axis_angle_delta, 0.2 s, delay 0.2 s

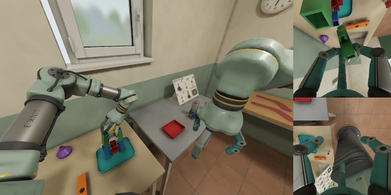R 345 -126 409, 2 1 -100, -95 -31 -2, 104, tips 0 -60 147, 52 30 146, -52 30 147. L 431 315 255, -41 51 -75, -55 -80 -25, 17, tips 0 38 146, 6 -2 146, -4 -3 146. Base. Head 12 30. Camera 115 19 688, 85 17 -50, 20 -98 0

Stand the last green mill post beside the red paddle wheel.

right position: 0.0 0.0 0.0; rotation: -0.96 0.29 -0.03 0.1; thumb: 0.0 -0.1 0.0; index: 0.0 0.0 0.0; middle: 0.0 0.0 0.0
left position: 1.3 3.9 -1.6; rotation: -0.48 0.58 -0.66 18.9; gripper: 2.3; thumb: 0.0 -2.2 -0.7; index: -2.3 1.2 -1.9; middle: 2.5 1.4 -2.1
base: 0.0 0.0 0.0
head: 0.1 0.0
